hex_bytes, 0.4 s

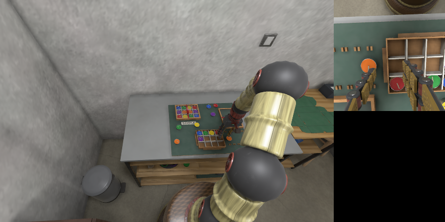R 379 864 511, -1 100 0, -100 -1 -5, 52. Base. Camera 943, 0 77 63, 100 0 0

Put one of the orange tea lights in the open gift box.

8085EB8E78008008009A3800800800
